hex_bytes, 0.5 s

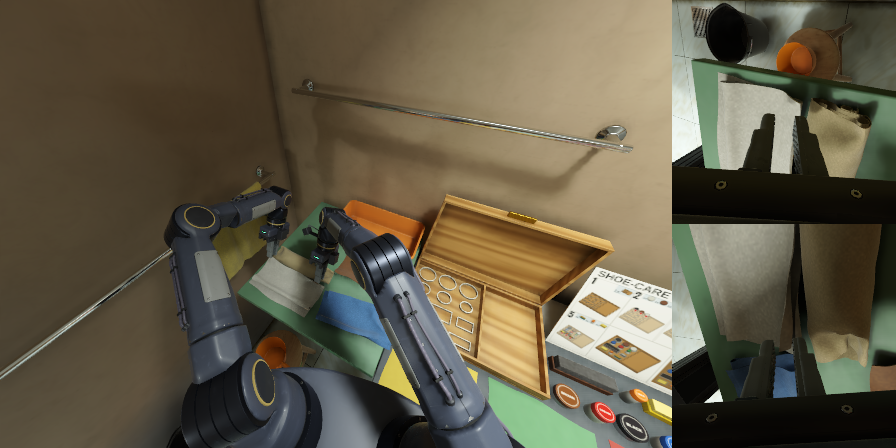R -57 681 416, -21 90 -37, 45 43 78, 16. L -242 682 521, -21 90 -38, 45 43 78, 16. Base. Head 15 45. Camera 736, 0 71 70, 100 0 0

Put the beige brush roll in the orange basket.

8038027F97E880E7FBDBD7FF8027F5800800800DAD800800800800800
